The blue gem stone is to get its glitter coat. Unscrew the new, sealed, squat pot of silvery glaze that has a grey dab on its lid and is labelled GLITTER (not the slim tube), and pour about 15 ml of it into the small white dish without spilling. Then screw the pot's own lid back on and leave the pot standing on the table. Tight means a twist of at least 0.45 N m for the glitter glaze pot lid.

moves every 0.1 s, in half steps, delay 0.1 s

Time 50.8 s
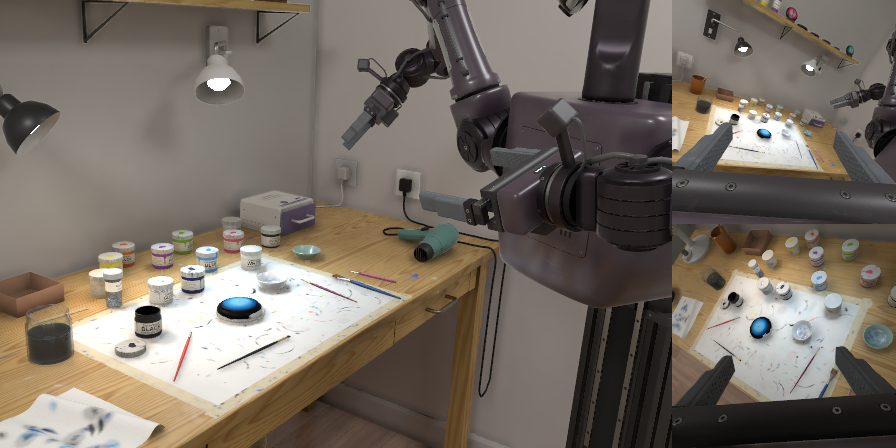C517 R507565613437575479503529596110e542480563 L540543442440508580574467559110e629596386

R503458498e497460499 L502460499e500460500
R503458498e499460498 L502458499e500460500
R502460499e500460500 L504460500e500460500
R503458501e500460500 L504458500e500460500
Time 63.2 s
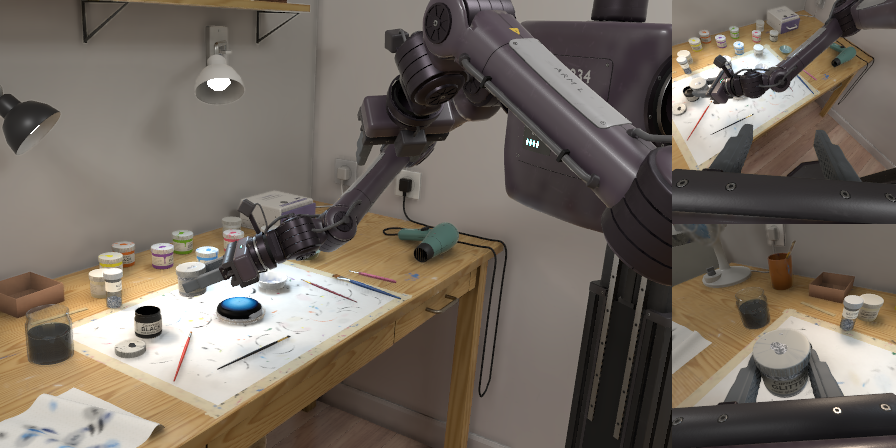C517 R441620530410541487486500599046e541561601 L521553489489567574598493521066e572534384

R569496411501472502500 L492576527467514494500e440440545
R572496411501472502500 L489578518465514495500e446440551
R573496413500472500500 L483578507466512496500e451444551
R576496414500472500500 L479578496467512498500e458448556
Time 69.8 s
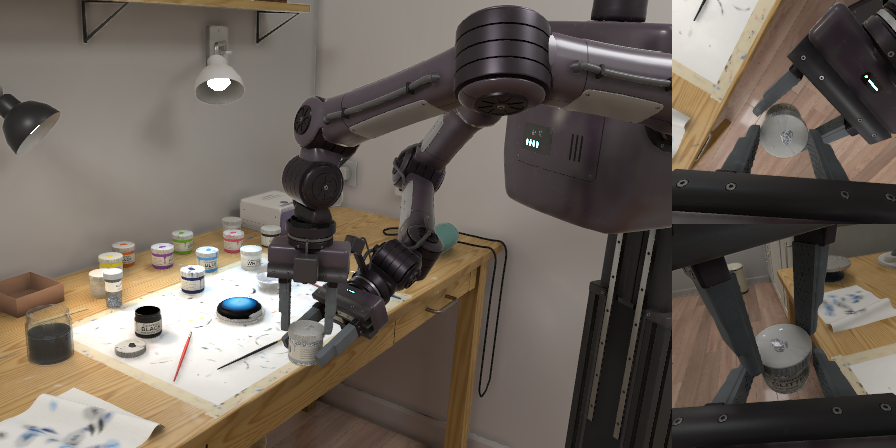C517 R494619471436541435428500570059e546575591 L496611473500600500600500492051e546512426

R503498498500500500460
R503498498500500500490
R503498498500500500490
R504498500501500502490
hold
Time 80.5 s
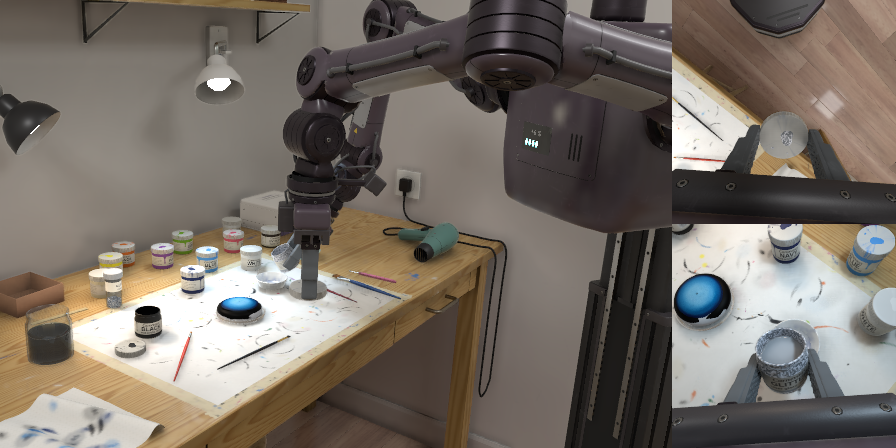C517 R476634606448584486473500596046e527502602 L496595473500600500508500400051e548505423

R504500511
hold
hold
hold
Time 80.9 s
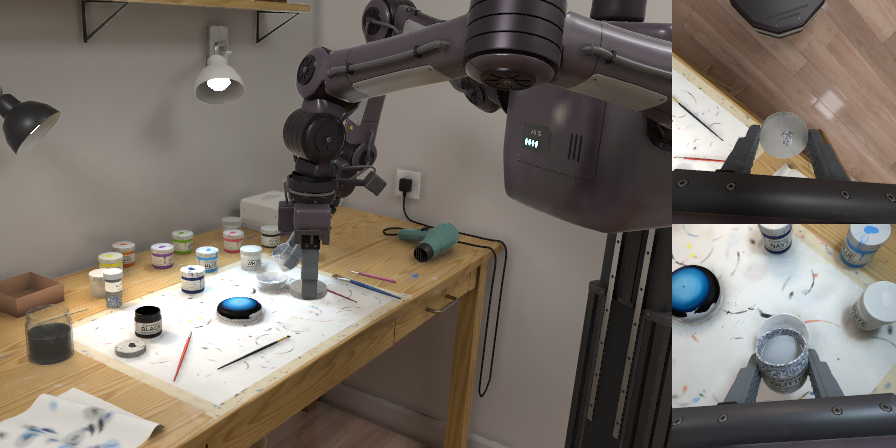C517 R476634608451586486473500596046e527502601 L496595473500600500508500400051e548505423

R502498499503500496500
R502500499503500489500
R500502500505500484500e486494487
R500504500506500478500
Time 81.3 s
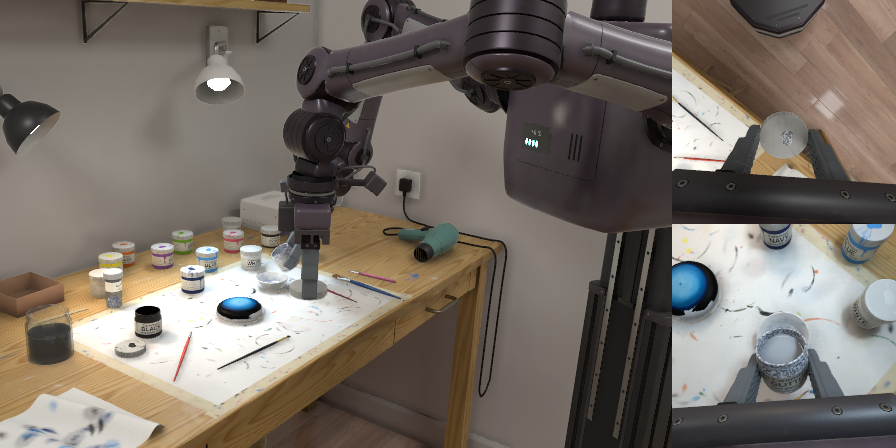C517 R476635608457589488473500596046e526501600 L496595473500600500508500400051e548505423

R502504499508500473500
R502500499508500470500
R504498500509500467500
R507498501509500467500
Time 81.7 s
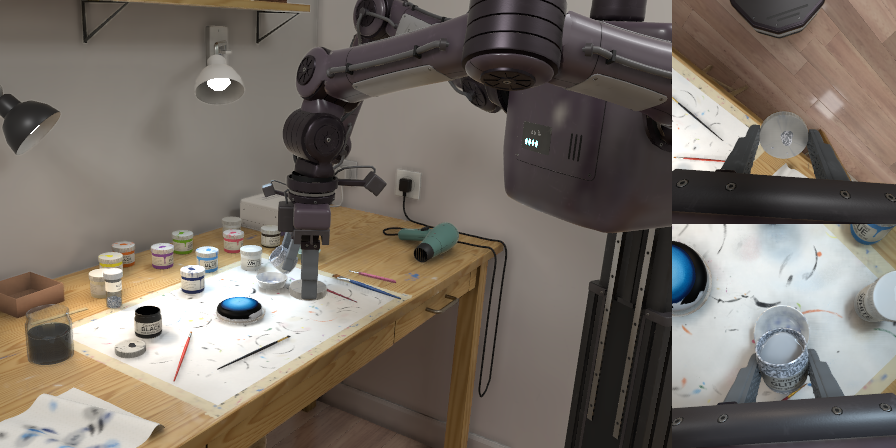C517 R476636608478597494473500596046e522499596 L496595473500600500508500400051e548505423

R505498502509500472500
R504498500507500475500
R503496498505500481500
R504496500504500486500
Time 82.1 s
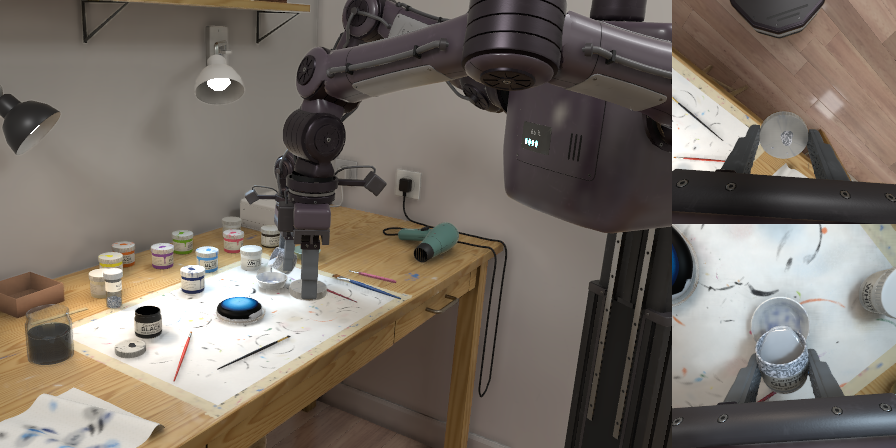C517 R476636608497600499473500596046e517501591 L496595473500600500508500400051e548505423

hold
hold
R503498498
hold
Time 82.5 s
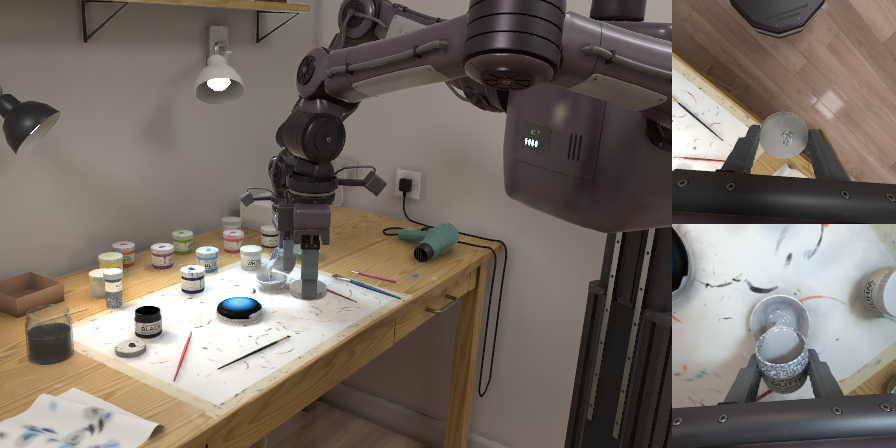C517 R476636608500600500473500596046e516501590 L496595473500600500508500400051e548505423

hold
hold
hold
hold
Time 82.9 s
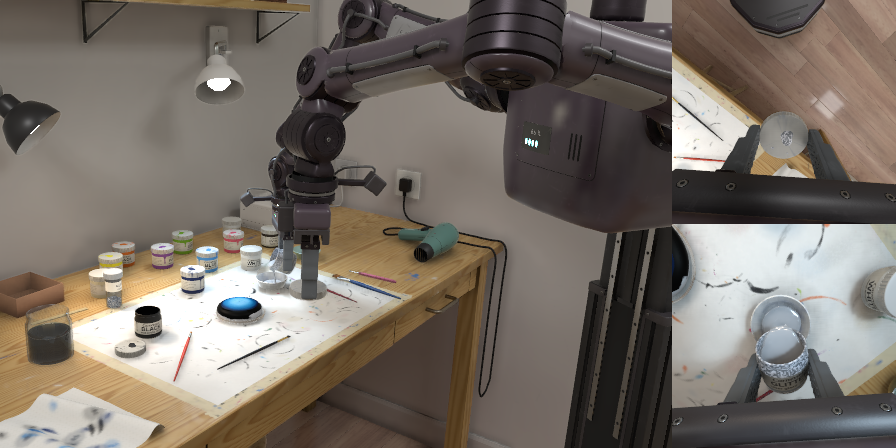C517 R476636608500600500473500596046e516501590 L496595473500600500508500400051e548505423

hold
hold
hold
hold
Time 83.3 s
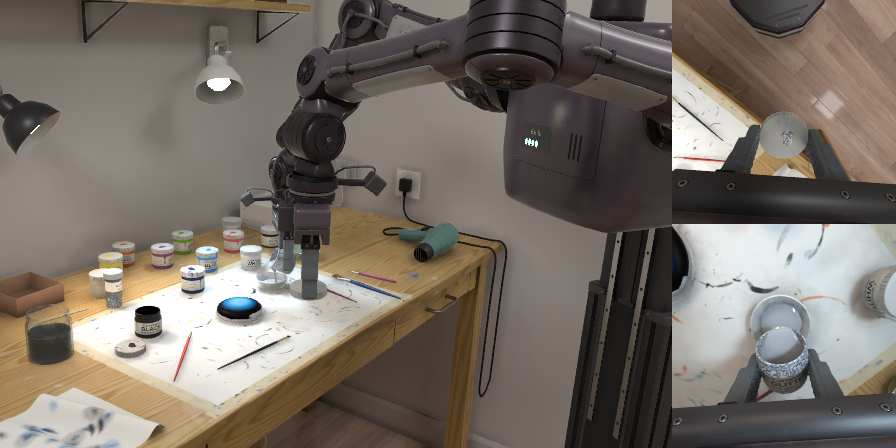C517 R476636608500600500473500596046e516501590 L496595473500600500508500400051e548505423

hold
hold
hold
hold
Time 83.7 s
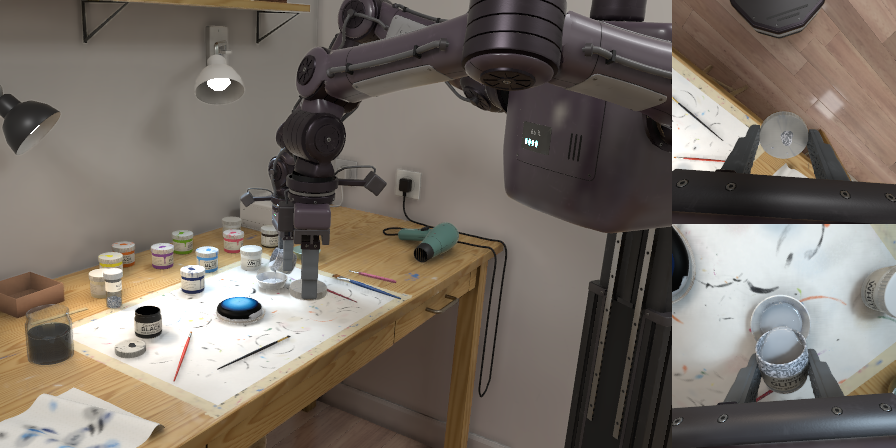C517 R476636608500600500473500596046e516501590 L496595473500600500508500400051e548505423

hold
hold
hold
hold
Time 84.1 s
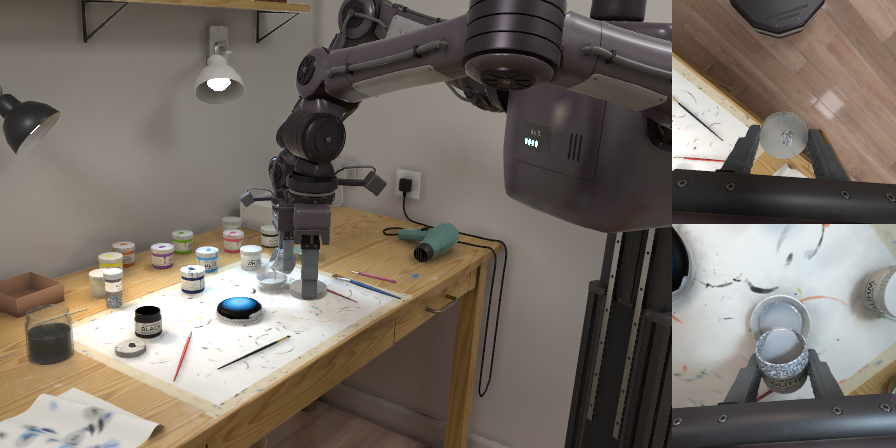C517 R476636608500600500473500596046e516501590 L496595473500600500508500400051e548505423

hold
hold
hold
R504494500
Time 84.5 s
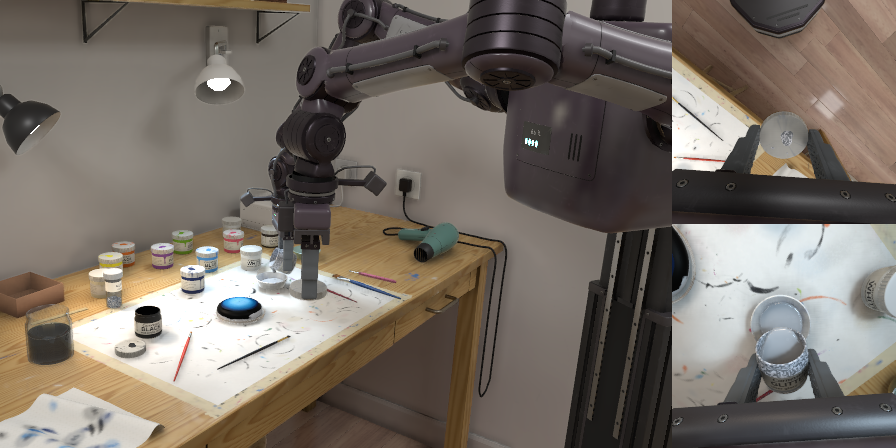C517 R476636608500600500473500596046e516501590 L496595473500600500508500400051e548505423

hold
hold
hold
R502498499498500505500
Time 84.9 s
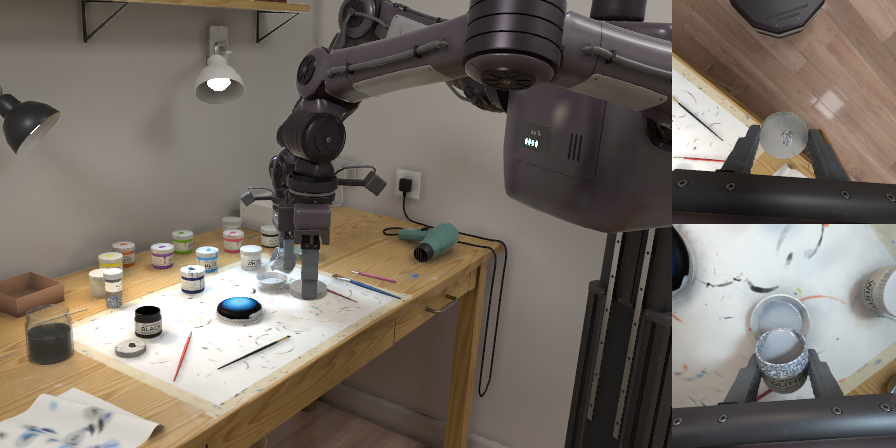C517 R476636608500600500473500596046e516501590 L496595473500600500508500400051e548505423

R502496499497500511500
R502496499495500519500
R502496499494500526500
R503494496493500532500
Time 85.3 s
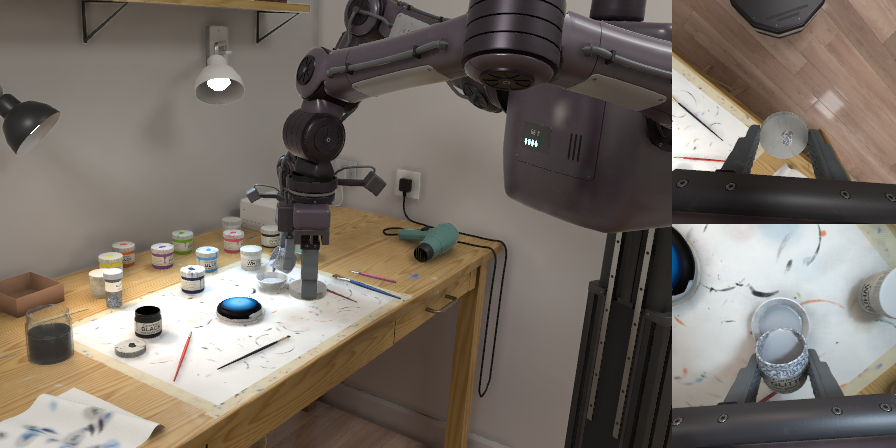C517 R476636608487599497473500596046e520499595 L496595473500600500508500400051e548505423

R501492497490500535500
R499494498488500536500
R499496498489500538500
R498494497489500538500
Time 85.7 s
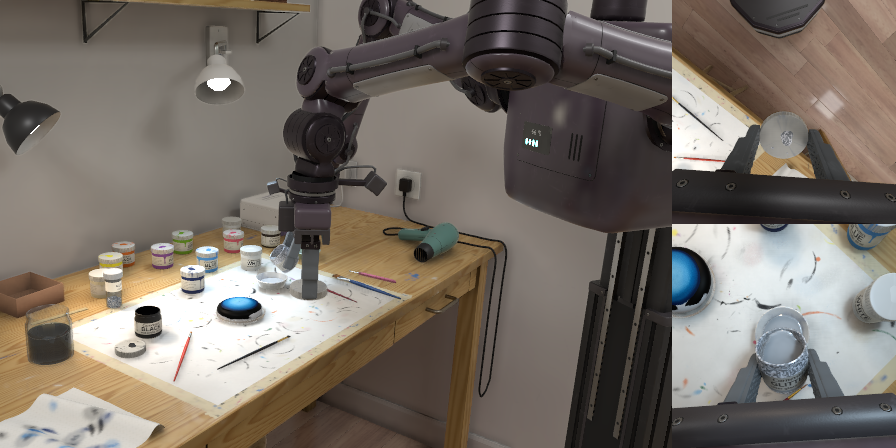C517 R475635608460591489474500596046e526500600 L496595473500600500508500400051e548505423

R501492493489500538500
R500490479491500537500
R502488462491500537500
R504480438489500538500
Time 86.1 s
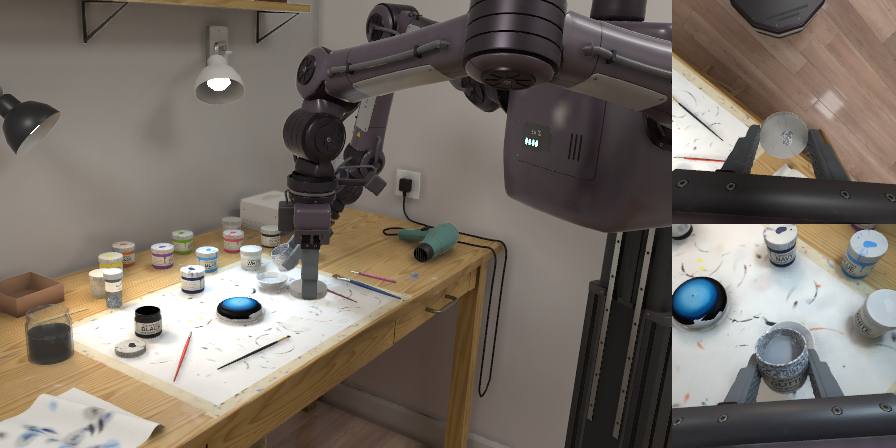C517 R475633604437576483474499596046e530507605 L496595473500600500508500400051e548505423

R506476416488498536500
R507476402492496530500
R512478395493494525500
R513482389494492517500
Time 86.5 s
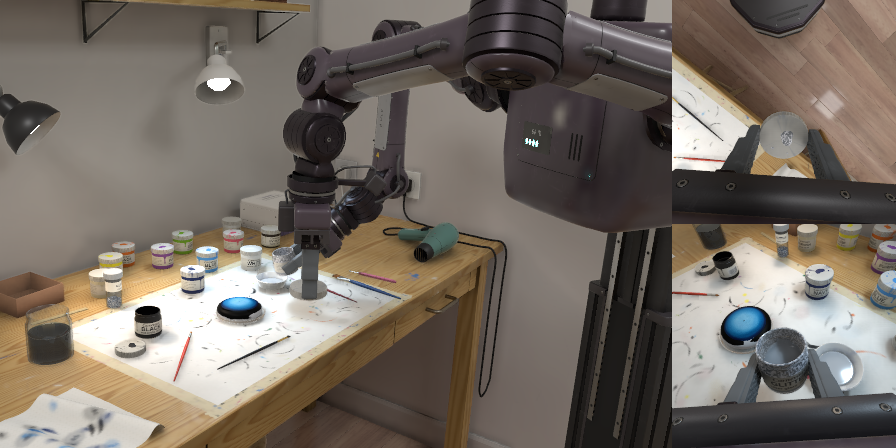C517 R477629583422558477471500596046e533515608 L496595473500600500508500400051e548505423

R515484388493488513500
R518484389494486510500
R518486389496486509500
R519488391497486506500
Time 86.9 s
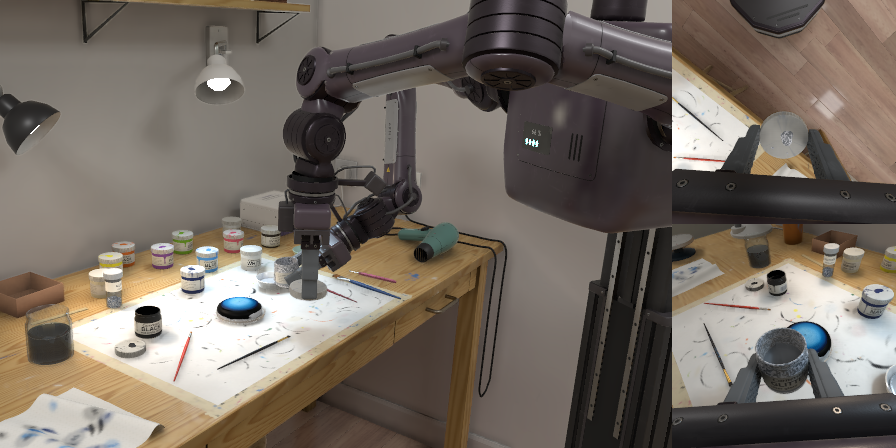C517 R480626559420550468463500593046e536523610 L496595473500600500508500400051e548505424

R519488391497486506500
R521488390498486505500
R520488388497484504500
R521488390497484504500
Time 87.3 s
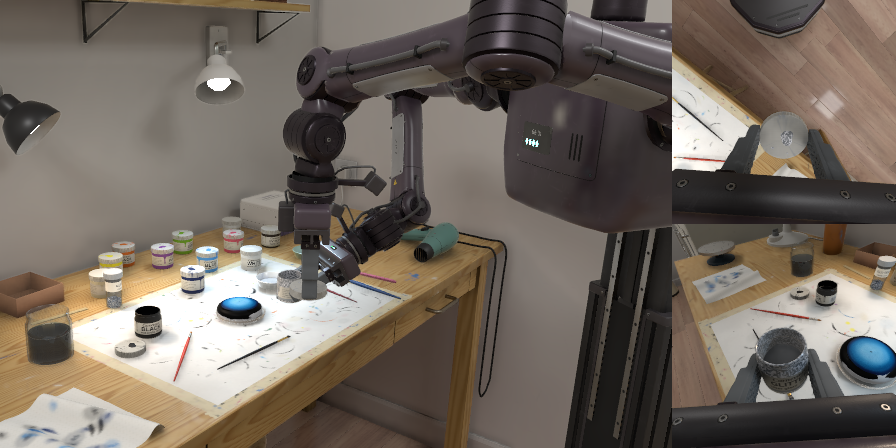C517 R483624534422546458453500588046e539534611 L496595473500600500508500400051e548505424

R521490390497484504500
R522490392498484501500
R521490390498484501500
R521490390497484504500
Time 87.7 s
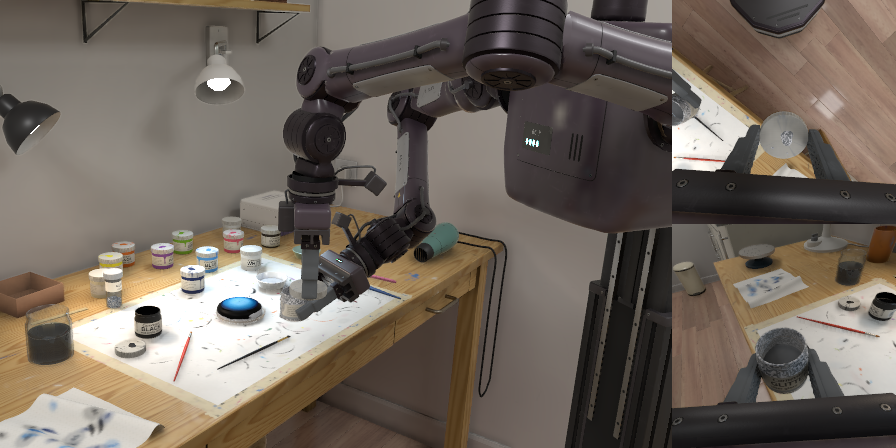C517 R487622510427545449443500582046e543549608 L496595473500600500508500400051e548505424

R522490392497486504500
R522490392499486503500
R522490392499484503500 L503500498
R520490401498486501500 L503510498
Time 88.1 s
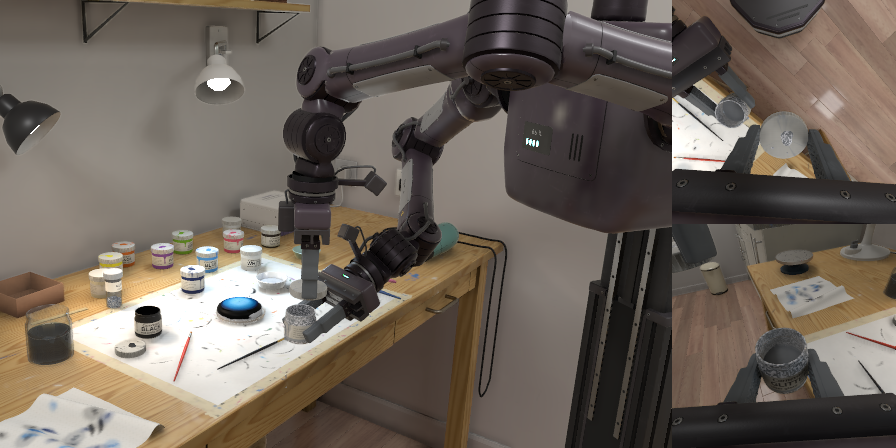C517 R491620486432542440434500575046e545566599 L496595473500600500508500400051e548505424

R517492417498488501500 L504520500
R514494439499490503500 L503526501
R511496459498492501500 L502528499
R507498480 L502530499
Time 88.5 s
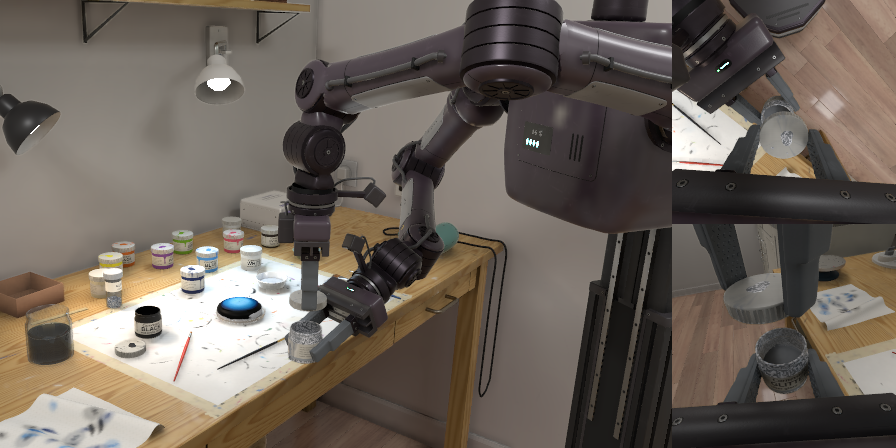C517 R494619472436541435429500570046e545575591 L496601473500600500508500400051e547508424

R503496494 L502530499
L504528500
L504522500
L503512498
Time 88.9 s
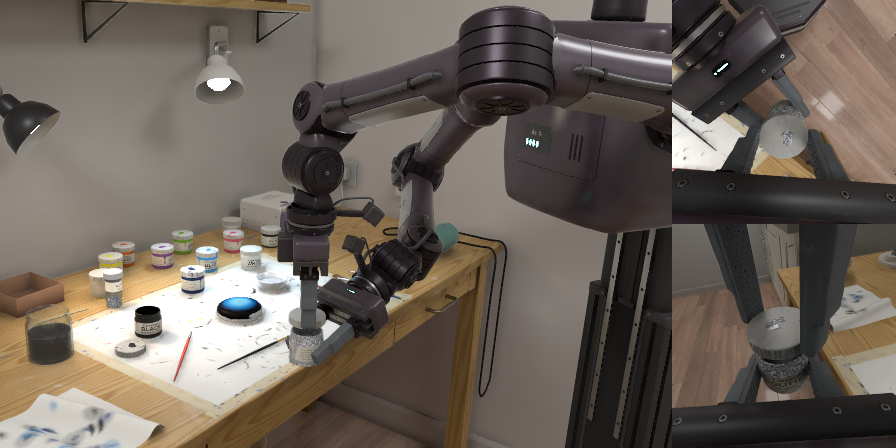C517 R494619471436541435428500570046e545575591 L496607473500600500508500400051e546512425

hold
hold
hold
hold
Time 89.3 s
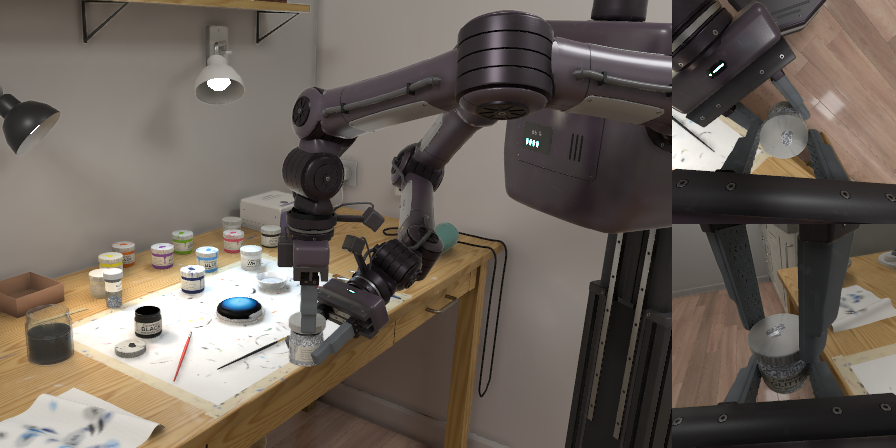C517 R494619471436541435429500570046e545575591 L496608473500600500508500400051e546513424

hold
R502502499
hold
hold
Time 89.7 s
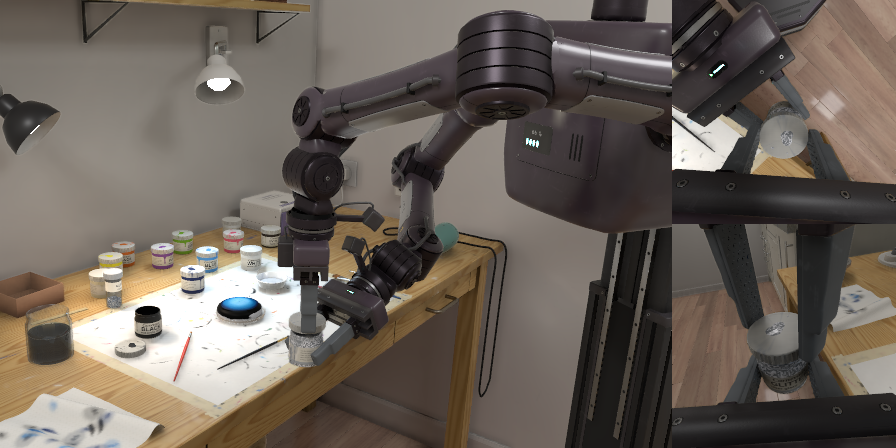C517 R494619471436541435429500570046e545575591 L496608473500600500508500400051e546513424

hold
hold
hold
L502504499
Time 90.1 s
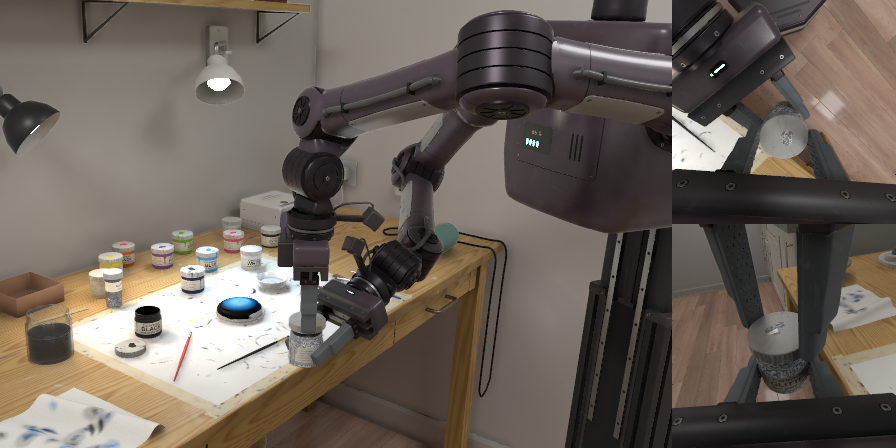C517 R494619471436541435429500570046e545575591 L496608473500600500508500400051e546513424

L502510499
L502512499
L502510499
L503508498
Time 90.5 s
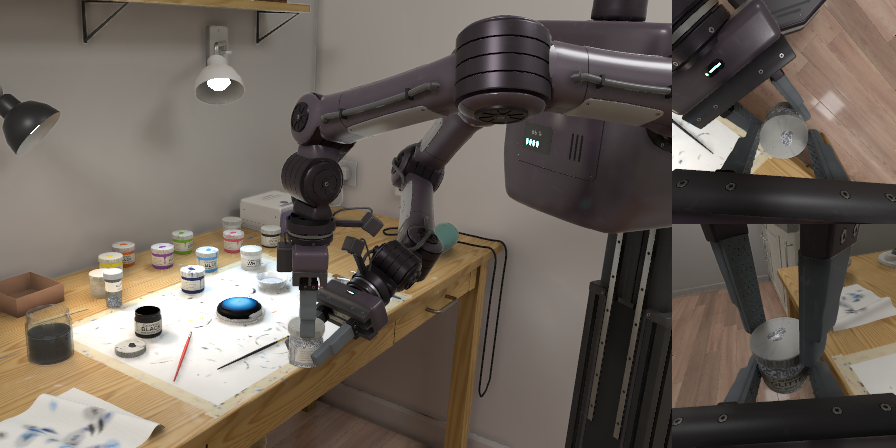C517 R494619471436541435429500570046e545575590 L496610473500600500508500400051e546514425

L503506498
hold
R503496498498500501500 L503500501
hold
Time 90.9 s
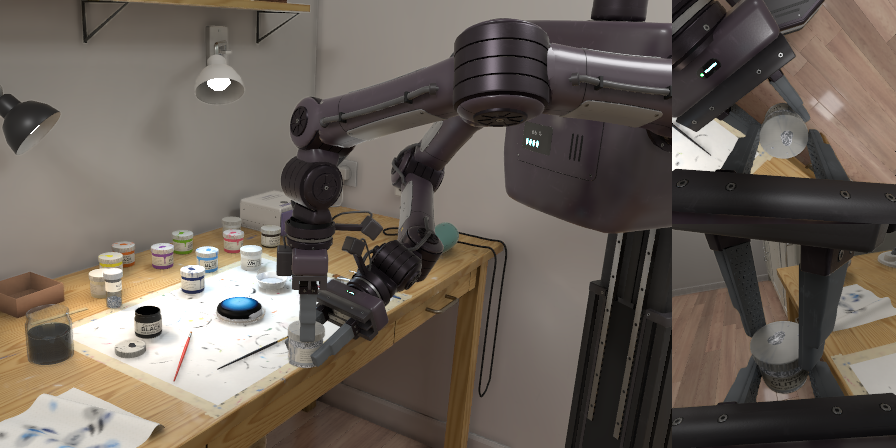C517 R494620471436541435429499570046e545575590 L496611472500600499508499400051e546514425

hold
L503500501503516501500
L503500501503534501500e500490504
L503500501503556501500
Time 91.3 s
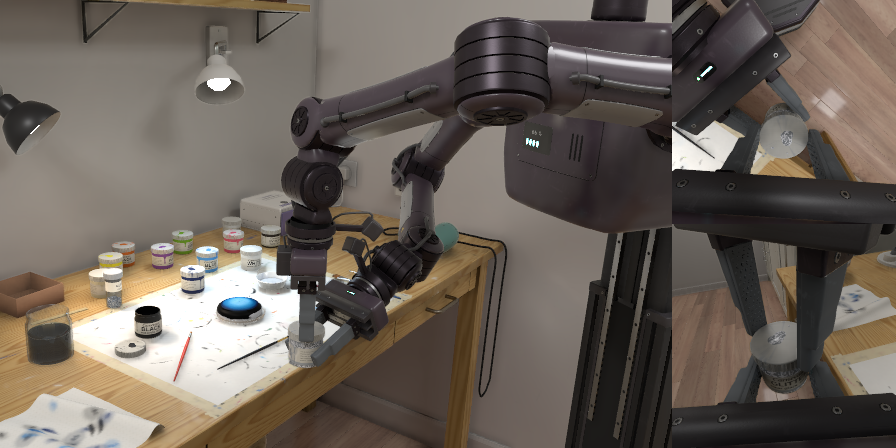C517 R494620471436541435429499570046e545575590 L496611472500600499496499400051e546513426

L503500501501574502500
L503500501503588501500e502472515
L503500501502596499500
L503500501502600499500e501484513
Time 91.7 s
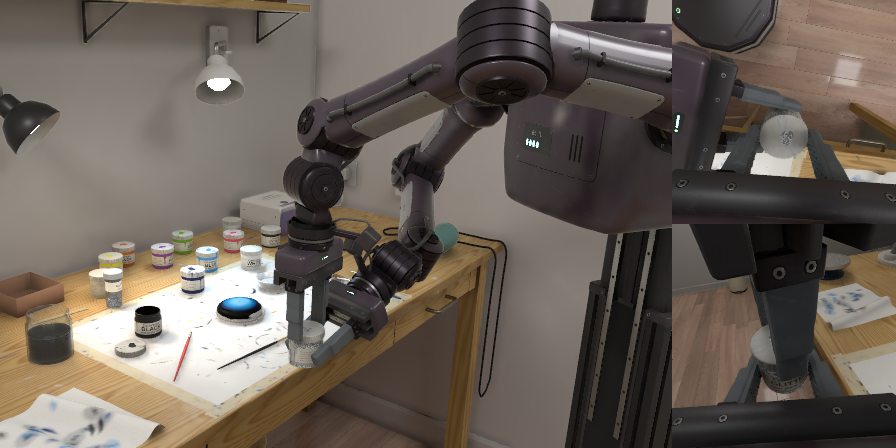C517 R494620471436542435429500570046e545575590 L496611472499600499437499423051e547507428

L503500501502600499500e498500505
L503502501502600499500e497506504
L503502501501600497500e497508504
L504500500501600497500
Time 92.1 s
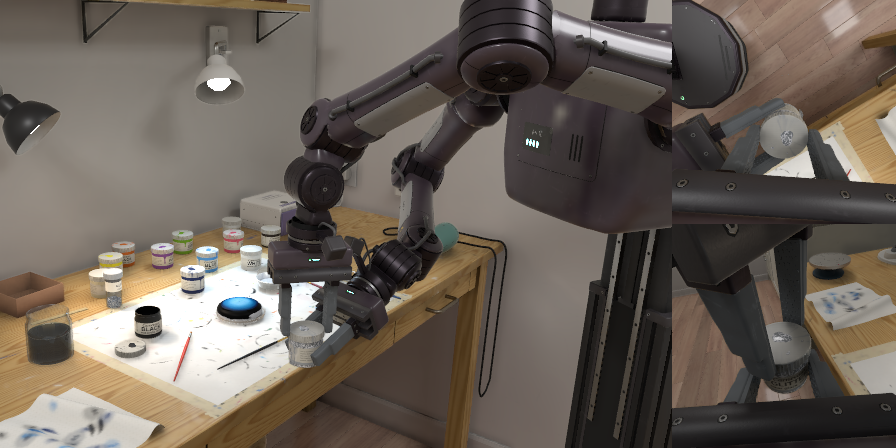C517 R494620471436542435429501570046e545575591 L496611472499600500401499488051e547506428

L505500502499600498500e499500510
L505502502499600498500e497510506
L504502500499600498500e496512505
L503500498499598498500e496506509
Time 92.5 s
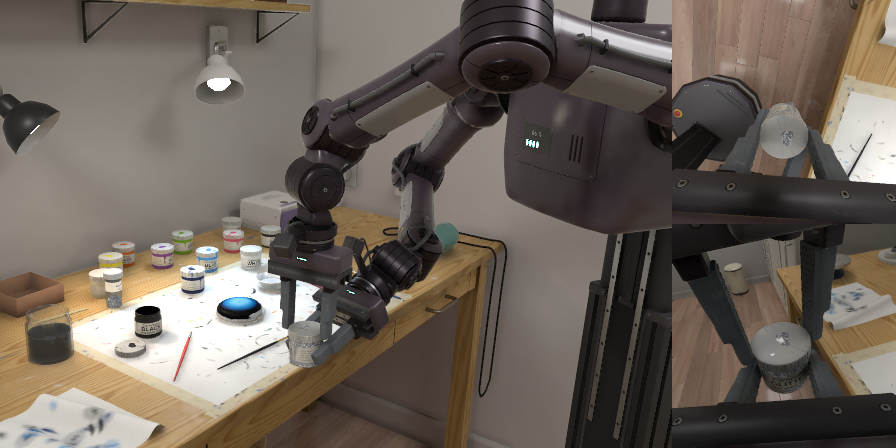C517 R494619471436541435429502570046e545575591 L496611473498600501420498560051e547506428

L504502500496598497500e496506514
L504502500496600497500e496508514
R503498501 L504502500497602499500e495510512
L504502500497600499500e497504511
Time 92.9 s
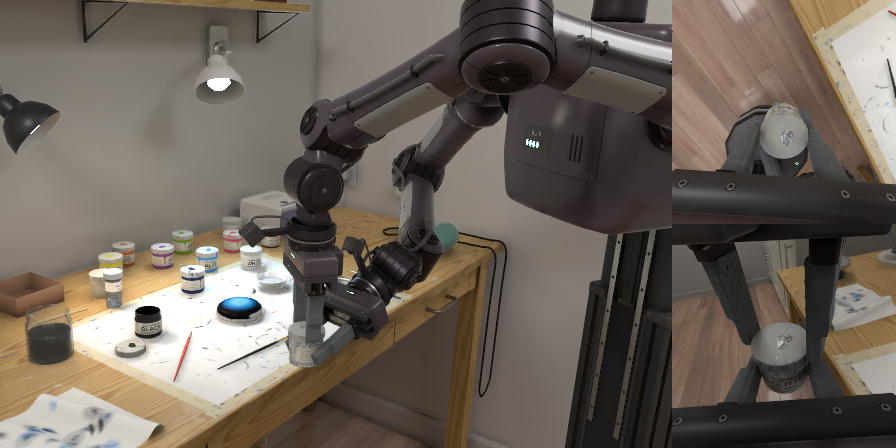C517 R494619471436540434429502570046e545575591 L496611473499600502484498599051e547506428

L503502498496600500500e496504514
L503502498496600500500e497506511
L503502498496600500500e496510509
L503502498497598502500e497504511
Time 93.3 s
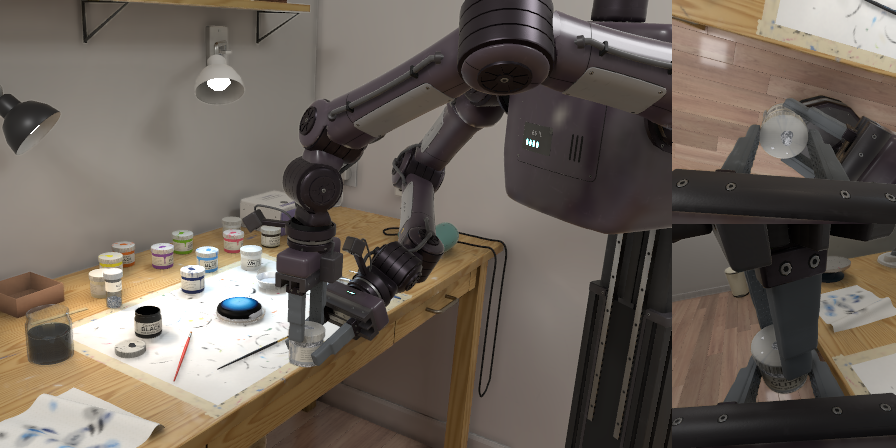C517 R494619471436540434429501570046e545575591 L496611473500600501557499582051e547506428

L503502496497598502500e497502511
L503502498497592502500e497508506
L503500496497582502500
L503502496498564501500e499500510
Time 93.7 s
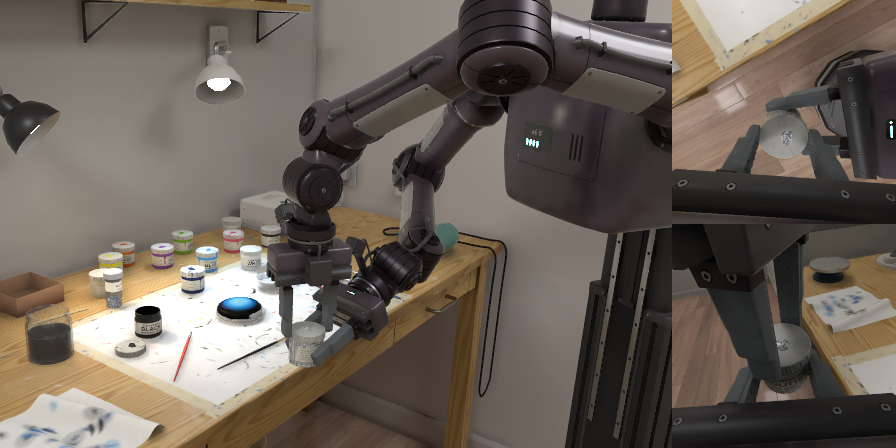C517 R494619471435540435429500570046e546575590 L496612473500600501596500527051e547506429

L501500497498548501500e497510504
L502500499499530503500
L502500499499518503500
hold
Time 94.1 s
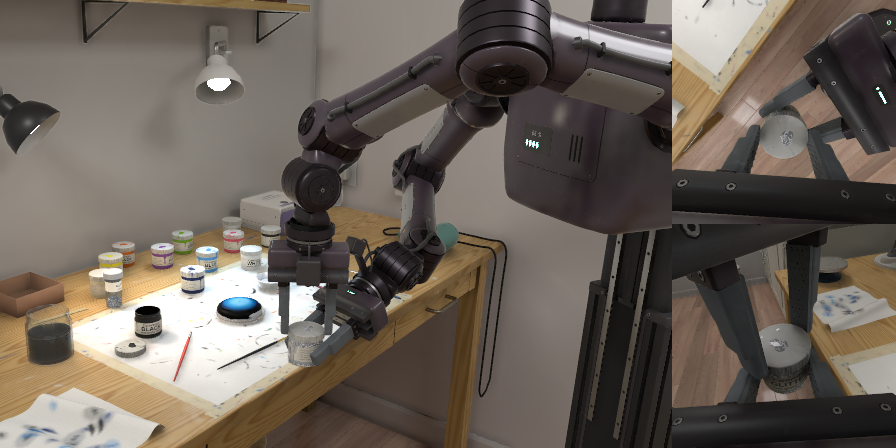C517 R494619471434540437431499572046e546576590 L496612473500600501600500504051e547506429

hold
hold
L503500496499502503500
L503500496498500501515
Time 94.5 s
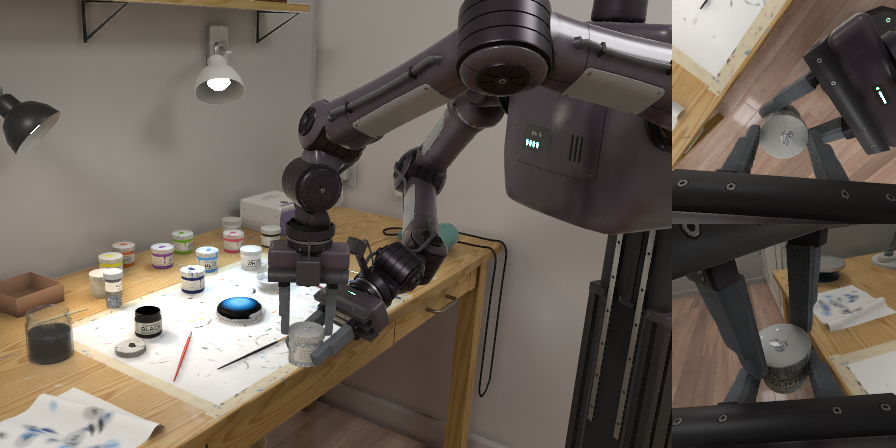C517 R494619471434540436430499572046e546576590 L496612473500600501600500504051e547507429

L503500496498500501500
hold
hold
L504498500
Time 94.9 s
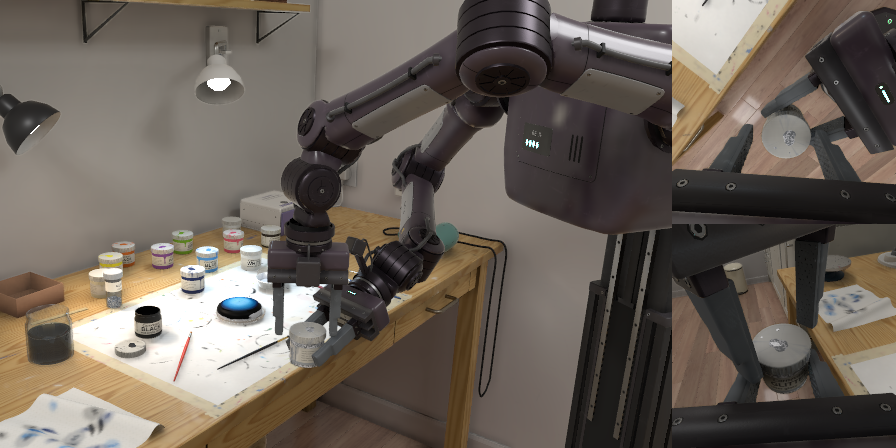C517 R494619471436541435428500570046e545575591 L496612473500600500600500505066e547507429

L504486500
L504472500
L503454498
R503498501 L502438499
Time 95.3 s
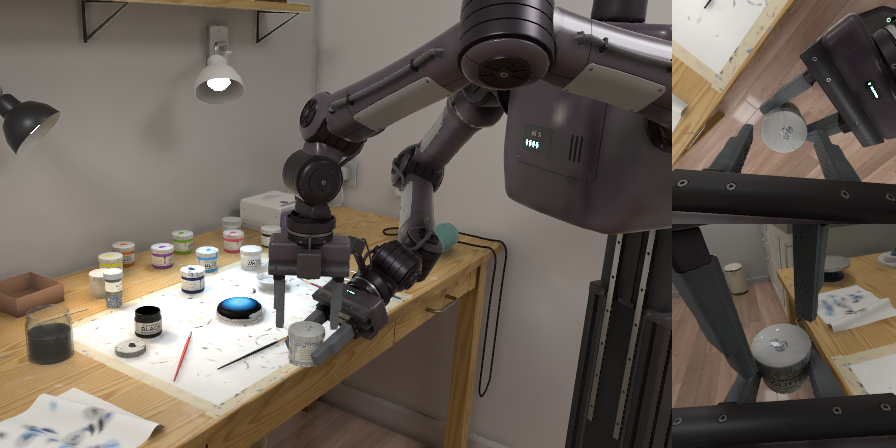C517 R494619471436541435429500570046e545575591 L496606473500600500600500504066e548503428

R493498508500504500500 L502432499
R481500520500508500500 L504434500
R468500536500512500500 L504448500
R454498549500516500500 L503464501
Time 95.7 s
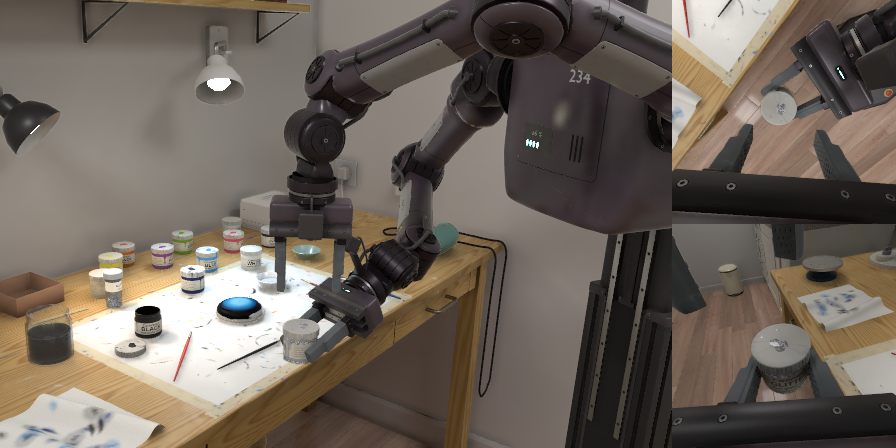C517 R490619475433541438433500574046e545574592 L496593473500600500600500504066e550495427

R440498561500520500500 L502482499
R433500572501522502500
R427500578501524502500
R427498578500526500500
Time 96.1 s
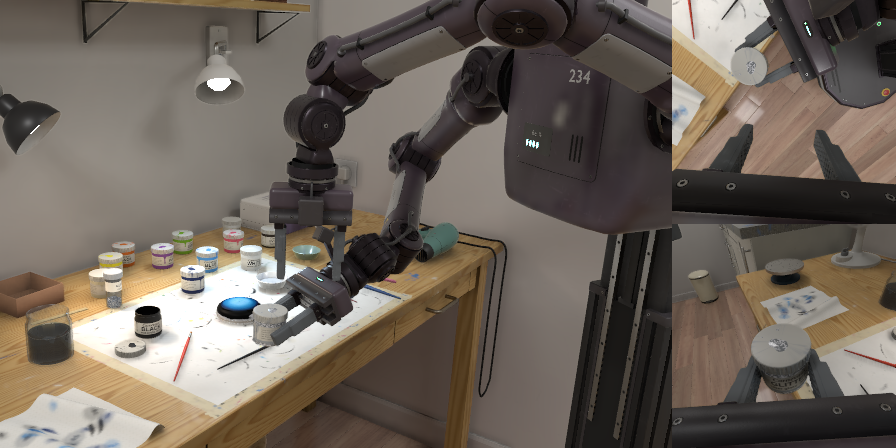C517 R474620491423540450445500584046e543568597 L496591473500600500600500504066e551494427

R427498578500526500500
R428498580500528500500
R430498580500528500500
R431498582500526500500
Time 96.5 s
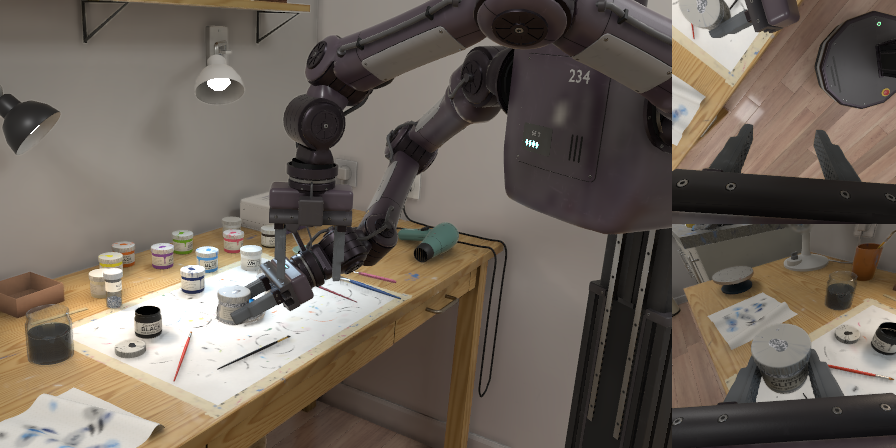C517 R458620509415541467464500593046e542564599 L496591473500600500600500504066e551494427

R432498584501526502500
R434498587503528501500
R438500585500528500500
R439500587500528500500
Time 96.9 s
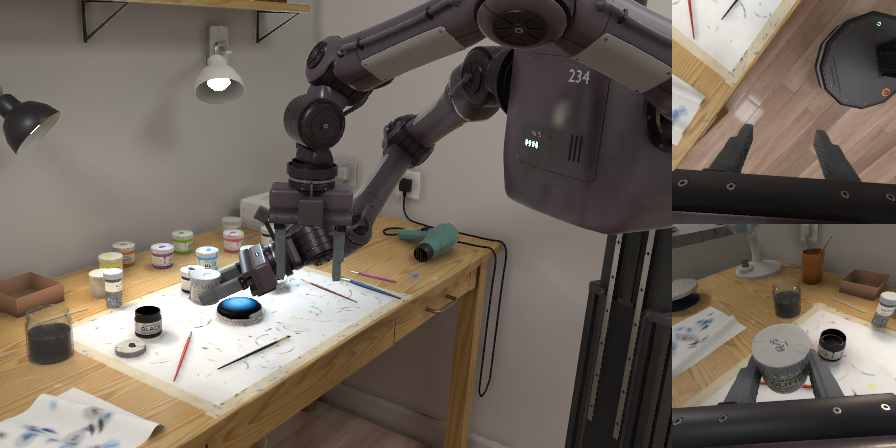C517 R443620528410541485483500599046e540561601 L496591473500600500600500504066e551494427

R440498589500528500500
R441498591500528500500
R445500590502528499500
R448500591502528499500e497516486
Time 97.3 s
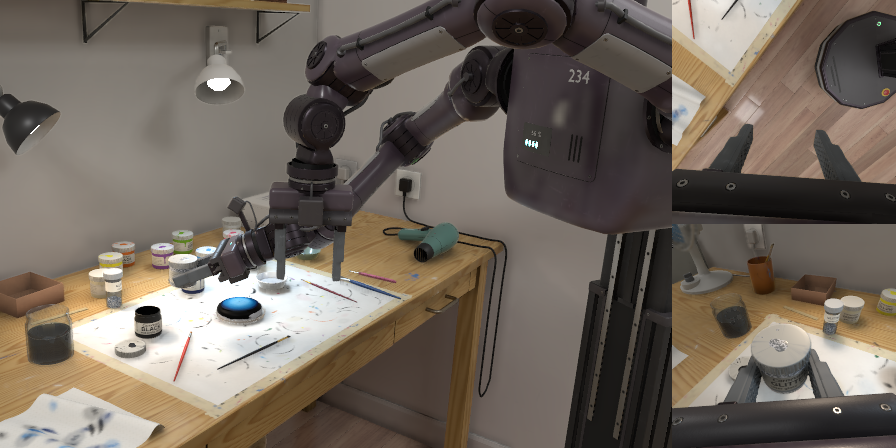C517 R429620548409541504505500600046e539560600 L496591473500600500600500504066e551494427

R448502591500530500500
R451510592500534500500
R452514586501536502500
R460524575501536502500
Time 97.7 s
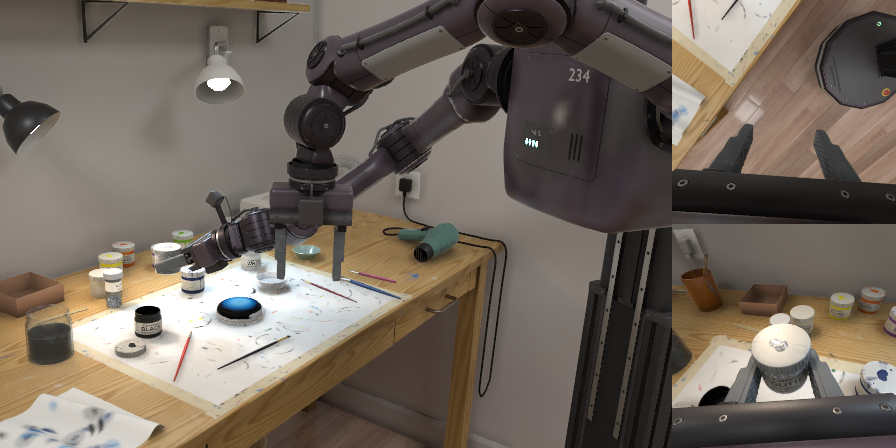C517 R417623568413541527530500596046e537566595 L496591473500600500600500504066e551494427

R475538553500536500500
R487550530500536500500
R498558513501530502500
R504558503501522502500
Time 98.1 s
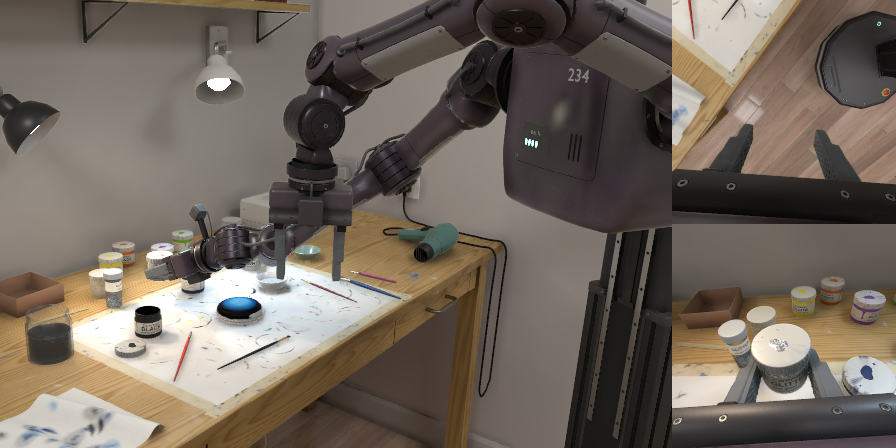C517 R413634577423541548553500585046e531574580 L496591473500600500600500504066e551494427

R503548498500512500500
R503536498
R504524500500502500500
R503516498
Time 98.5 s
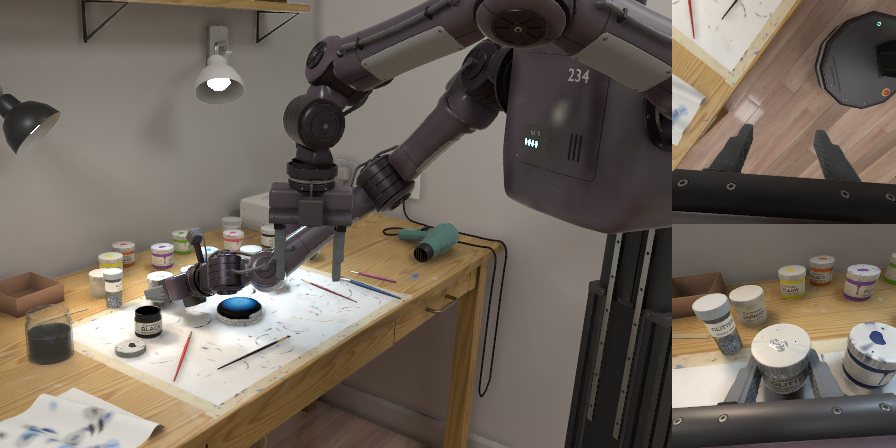C517 R413643577426541553558500581046e528578571 L496591473500600500600500504066e551494427

hold
R503498498
hold
hold
